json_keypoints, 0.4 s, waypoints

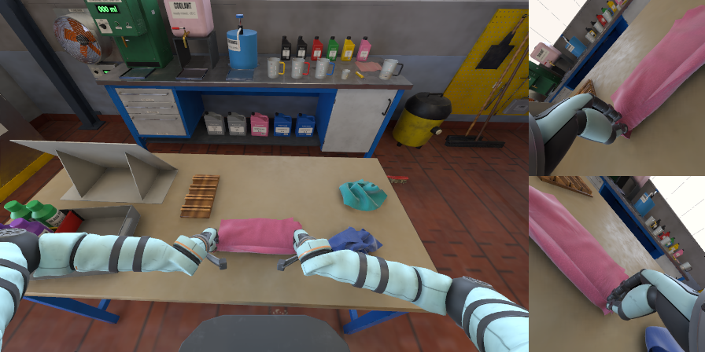R 362 -106 876, 0 0 -100, 100 -1 0, 0, tips 15 38 103, 19 47 106, 6 39 102. L 366 163 877, 0 0 -100, -100 2 0, 0, tips 16 -38 102, 19 -49 106, 6 -42 103. Base. Head 0 45. Camera 86 0 1504, 69 0 -72, 0 -100 0
{"right": {"points": [361.7, -105.1, 996.3, 351.7, -105.5, 876.3, 371.7, -105.8, 876.3], "thumb": [15.2, 37.6, 102.9], "index": [18.8, 47.4, 105.9], "middle": [5.9, 39.4, 102.5]}, "left": {"points": [365.8, 163.2, 996.7, 356.3, 163.2, 876.7, 376.3, 162.8, 876.8], "thumb": [16.5, -38.2, 102.4], "index": [18.7, -49.3, 106.4], "middle": [5.9, -41.8, 103.2]}, "base": [0.0, 0.0, 0.000], "head": [0.001, 0.785]}

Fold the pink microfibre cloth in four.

{"right": {"points": [358.9, -106.3, 996.5, 349.5, -106.0, 876.5, 369.5, -106.3, 876.6], "thumb": [18.3, 68.3, 82.7], "index": [16.0, 21.1, 91.4], "middle": [4.1, 33.5, 98.7]}, "left": {"points": [363.6, 163.4, 996.4, 353.9, 163.4, 876.4, 373.9, 163.1, 876.4], "thumb": [18.5, -66.5, 83.8], "index": [16.0, -20.7, 91.1], "middle": [4.5, -34.9, 99.1]}, "base": [-0.1, -0.1, 0.000]}
